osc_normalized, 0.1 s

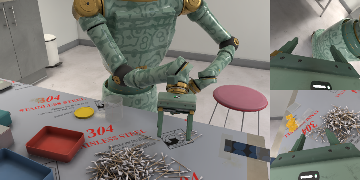R 697 -131 710, 66 -43 -62, -54 -84 2, 70. L 324 79 560, -31 -70 -65, -95 21 23, 110. Camera 1153 -436 1134, -82 33 -46, 38 93 0

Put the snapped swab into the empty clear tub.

[0.036, 0.016, -0.071, -0.003, 0.000, -0.006, 0.20, 0.000, 0.000, 0.000, 0.000, 0.000, 0.000, -1.00]
